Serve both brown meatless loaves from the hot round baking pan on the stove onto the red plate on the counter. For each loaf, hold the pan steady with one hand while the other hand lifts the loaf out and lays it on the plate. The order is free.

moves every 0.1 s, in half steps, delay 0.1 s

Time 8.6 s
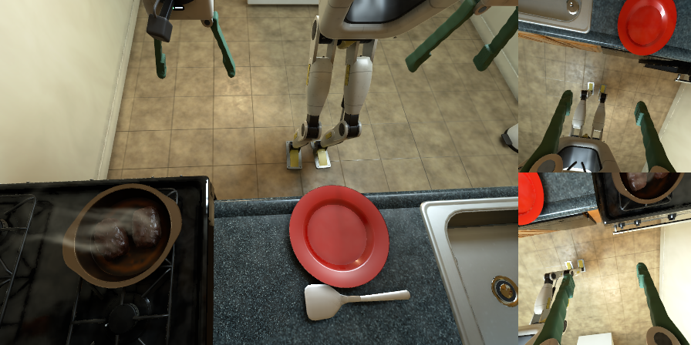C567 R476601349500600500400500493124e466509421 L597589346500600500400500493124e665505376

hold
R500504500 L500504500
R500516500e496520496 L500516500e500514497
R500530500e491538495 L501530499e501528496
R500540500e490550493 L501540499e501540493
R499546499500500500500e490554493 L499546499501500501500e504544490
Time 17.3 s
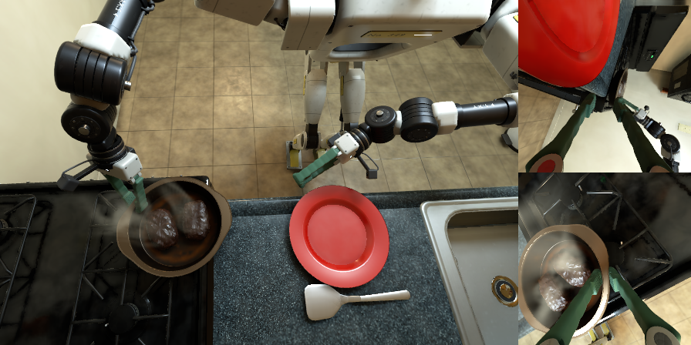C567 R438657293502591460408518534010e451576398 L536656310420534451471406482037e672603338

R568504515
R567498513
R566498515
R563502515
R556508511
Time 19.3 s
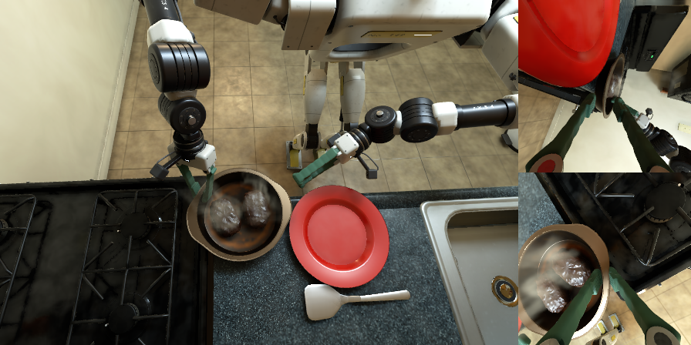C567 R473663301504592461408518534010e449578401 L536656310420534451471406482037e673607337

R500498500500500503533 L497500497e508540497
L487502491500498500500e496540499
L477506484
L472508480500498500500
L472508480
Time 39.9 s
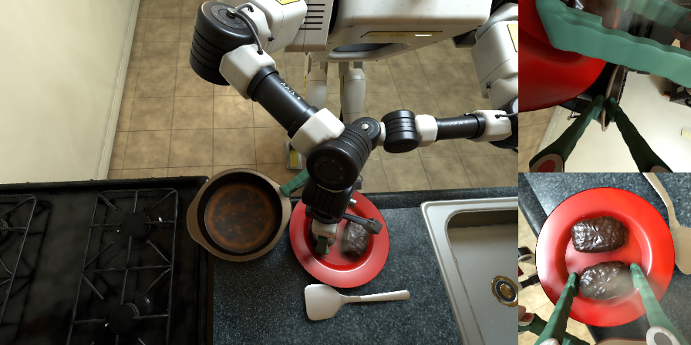C567 R556665281526596493472500404102e491579345 L527660303421534449471406481004e665620338

R486442500500504500500
R470436500499510499500
R449450499500522497500
R431468498501532496460e450502533
R422482498500538494460e442512536
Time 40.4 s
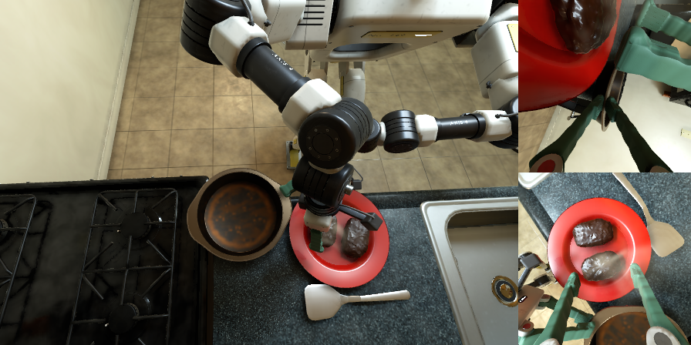C567 R546652281527596488458501409102e485574352 L527660303421534449471406481004e665620338

R424488500500540494460e445504541
R426492502500540494460e452498543
R431492504500538494460
R434494503500538494500
R434496503501538496500
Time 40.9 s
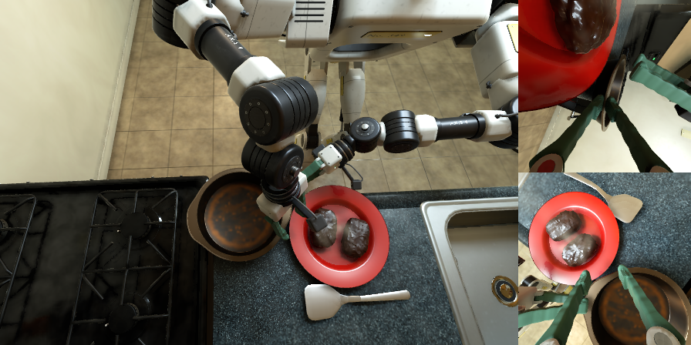C567 R527649281526594478429504430044e471576363 L527660303421534449471406481004e665620338

R432496505501538496500e464504538
R434498506498540496500e464504541
R437498509498540496500e464508541
R437500512500538494500
R435500513500538494500
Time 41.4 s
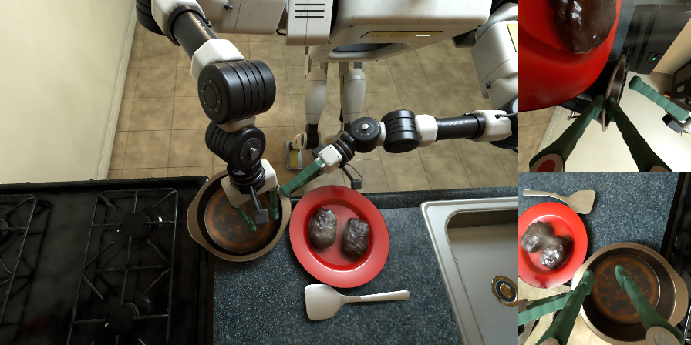C567 R509649283521593469409507460044e461579373 L527659303421534449471406481004e665620338

R435502516501538496500e473504540
R436502519501540496500e474502542
R437502523500540494500e473508543
R434504526498538496500e475508545
R434504526500538497500e477504545
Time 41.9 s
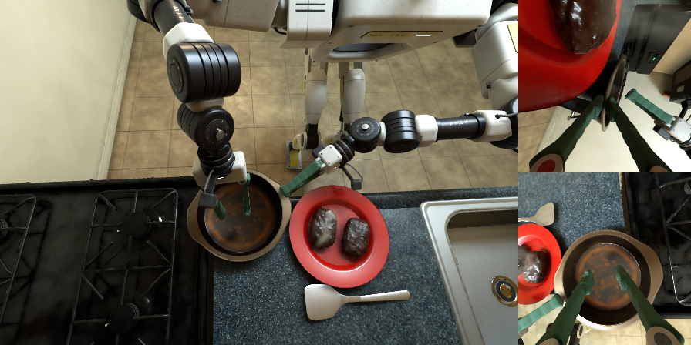C567 R492650289514592463401512495044e454581385 L527660303421534449471406481004e665621338

R436504527501536496500e480504542
R439504527501534496500e483502542
R443506526500530497500e484502540
R450504524500528497500e487502534
R457504523500522497500e488502533
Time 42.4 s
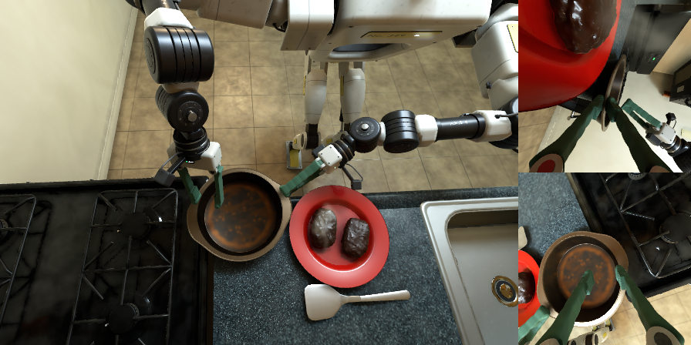C567 R476651296506591460404517524044e449582395 L527659303421534449471406481004e665620338

R462504520501514499500e492500526
R478502512500508500500e498500511
hold
hold
hold
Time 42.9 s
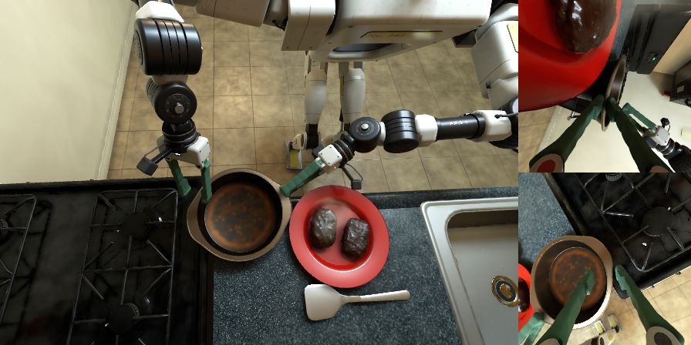C567 R471651298503591459407517531044e448583399 L527660303421534449471406481004e665621338

R499516501 L500500500500500500530
R499530501
R497536500
R497532500
R499530501
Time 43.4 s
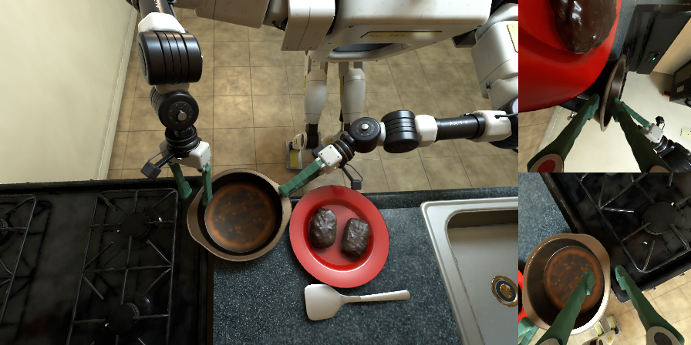C567 R470658298503591460406517531044e447586399 L527660303421534449472406481035e665621338

R499526501
R499522501
R500518500
R500510500
hold
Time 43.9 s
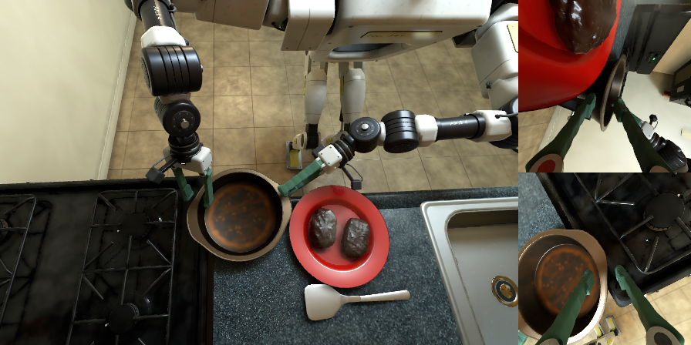C567 R470663299503591459406517531044e446589399 L527660303421534449471406481036e665621338

hold
R500500500500500500460
R500500500500500500460
R500500500500500500460
R500500500500500500460
R500500500500500500467
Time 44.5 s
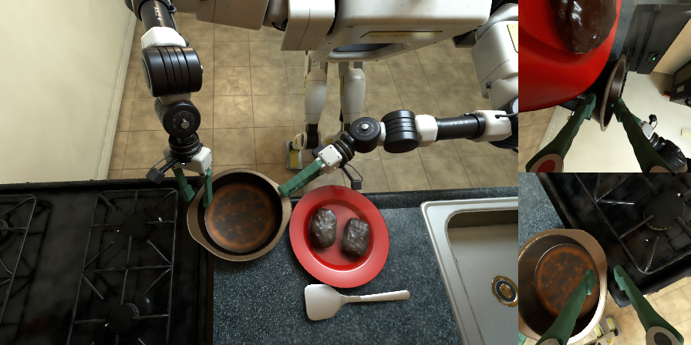C567 R470663299503591459406517531026e446589399 L527660303421534449471406481036e665620338

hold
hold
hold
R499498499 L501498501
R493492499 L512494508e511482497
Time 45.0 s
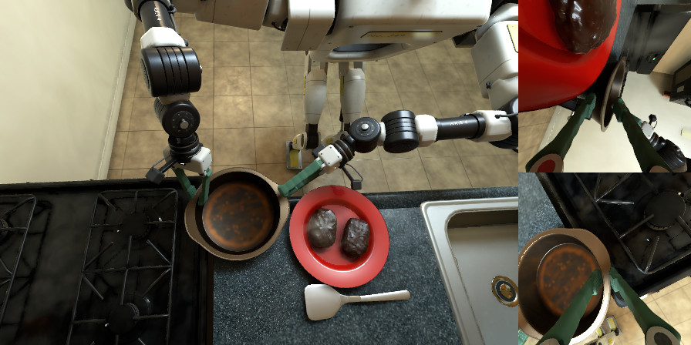C567 R470663299504591459407518531010e446589399 L527660303421534449471406481036e665620338

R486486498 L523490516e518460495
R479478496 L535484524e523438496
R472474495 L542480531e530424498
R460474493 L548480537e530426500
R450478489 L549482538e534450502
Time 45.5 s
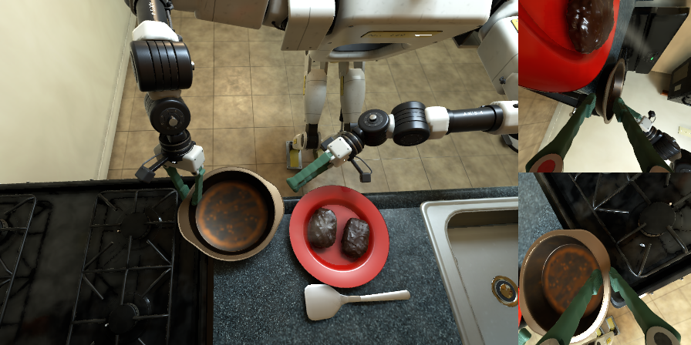C567 R465658298504591460406517531012e446587400 L535656309421534449472406482036e672605337

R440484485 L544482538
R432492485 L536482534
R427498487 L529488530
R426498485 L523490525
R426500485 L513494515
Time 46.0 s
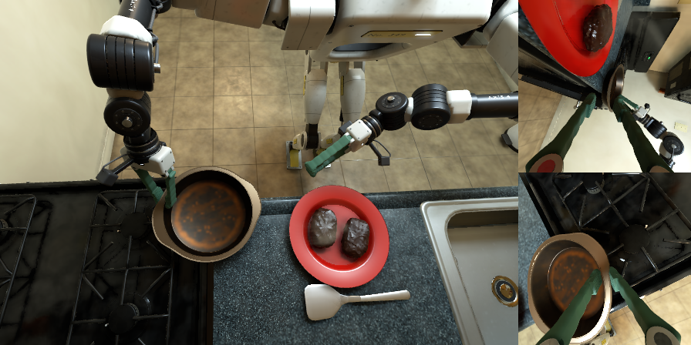C567 R448656294504591460406518531012e447585398 L545652318421534449471406482036e679600338

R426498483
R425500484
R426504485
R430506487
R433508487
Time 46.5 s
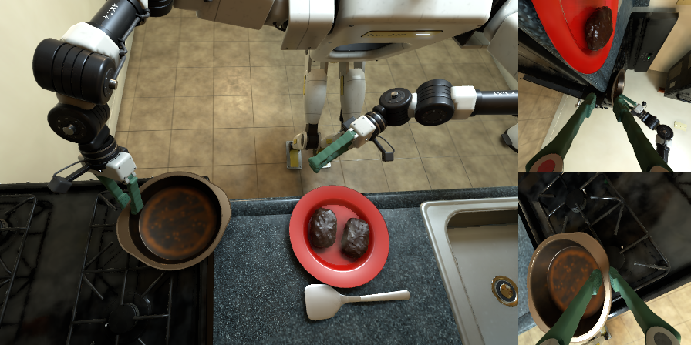C567 R428656290505591459406518530011e451582390 L546651320421534449471406481036e680600338

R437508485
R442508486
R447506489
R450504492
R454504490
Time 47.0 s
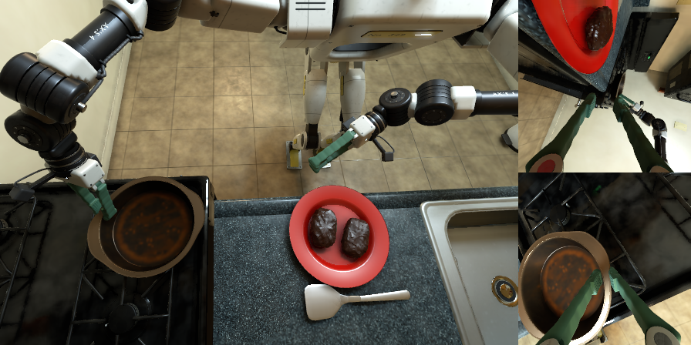C567 R413658287505591460407518531011e456583378 L546651320421534449471406481036e680600338

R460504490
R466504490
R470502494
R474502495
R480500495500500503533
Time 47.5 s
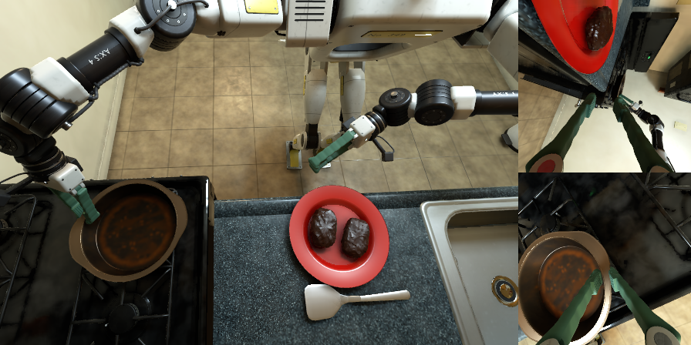C567 R404658285504591459407518531011e461589368 L546651320421534449471406481036e680600338

R487500496
hold
hold
R500500500
hold
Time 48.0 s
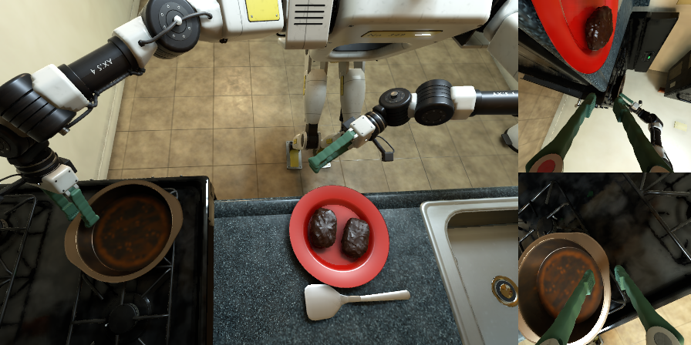C567 R402658284503591460406517531044e461590367 L546651320421534449471406481036e680600338

R500498500
R500484500
R500468500
R501454501
R507444504e515482490
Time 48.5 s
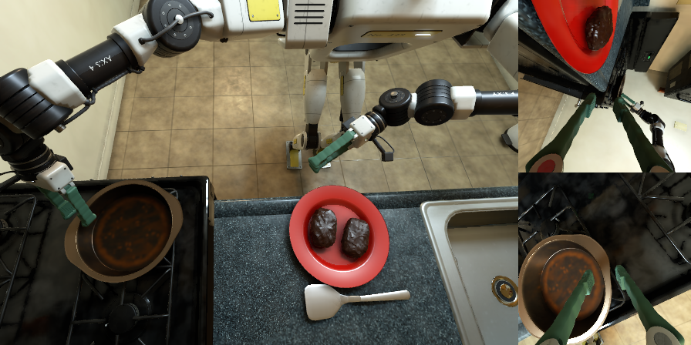C567 R402653284503591459406517531044e463588366 L546651320421534449471406481036e680600338

R519444518e507464510
R532450533e490446543
R542462545e471446574
R545474551
R545480548
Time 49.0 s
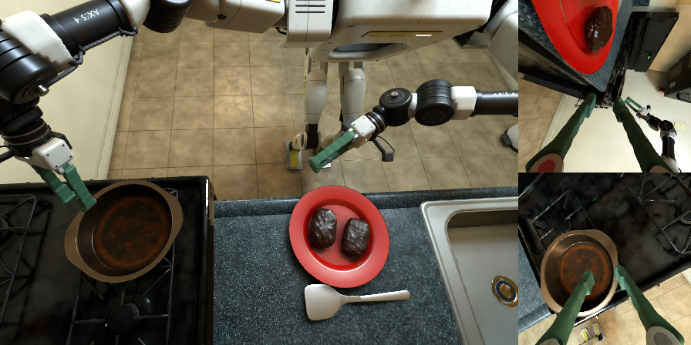C567 R410641293503591459406517531044e458577380 L546651320421534449472406482036e680600338

R545482545
R545482542
R539484540
R531488532e489496541
R517496516
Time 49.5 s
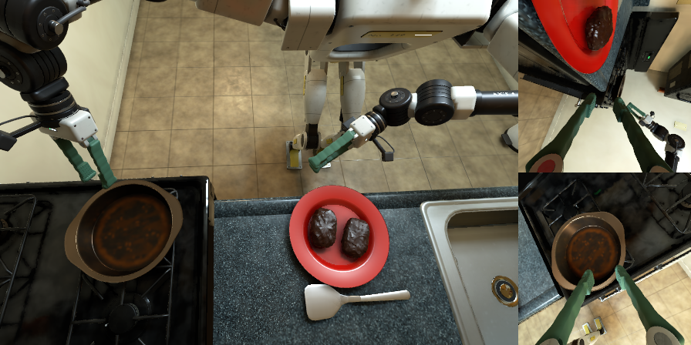C567 R420636303503591459406517531044e450577399 L546651320421534449471406482036e680600338

hold
R500502500
hold
hold
hold
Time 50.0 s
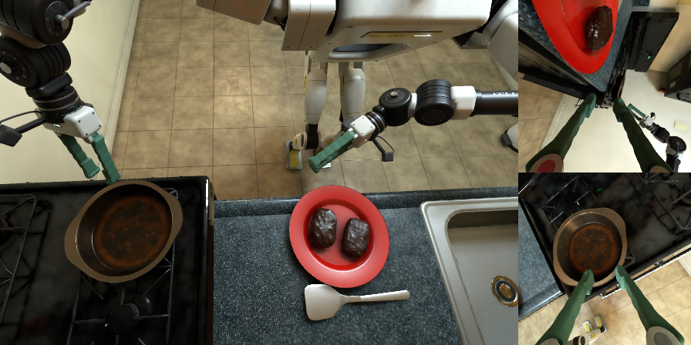C567 R421636304503591460406517531044e450577399 L546651320421534449471406481036e680600338

hold
hold
hold
hold
hold
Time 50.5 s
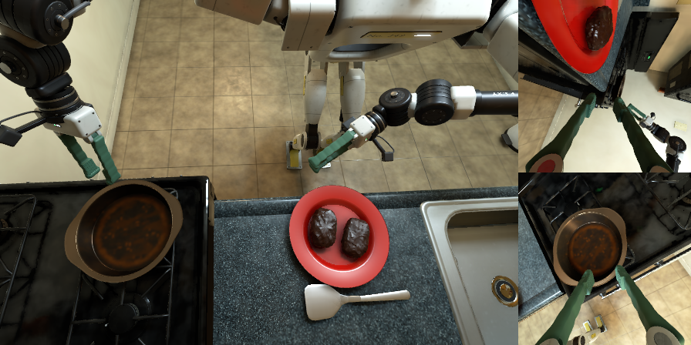C567 R421636304503591460406517531044e450576399 L546651320421534449471406481036e680600338

hold
hold
hold
hold
hold
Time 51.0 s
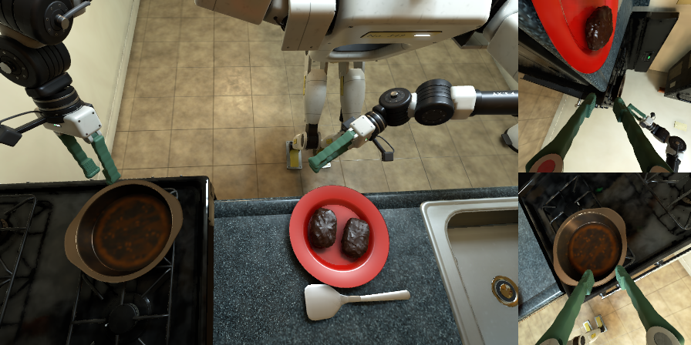C567 R421636304503591460406517531044e450576399 L546651320421534449471406481036e680600338

done
